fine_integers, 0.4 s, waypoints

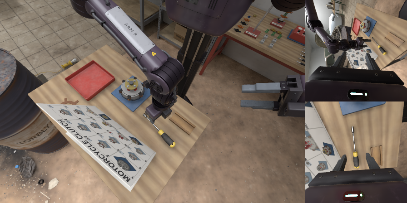R 417 45 980, 0 0 -100, -95 30 0, 60. L 334 255 1224, 19 -86 -48, -11 47 -88, 60. Base. Camera 638 122 1539, -42 -21 -88, -52 85 4
41679,4476,98003,18584,-25255,16,5979,33396,25470,122416,-2873,25957,-15399,5999,0,0,0

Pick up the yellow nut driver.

41784,4710,94584,18592,-25258,14,5979,33359,25498,119421,-2852,25949,-15388,5999,3,0,-1
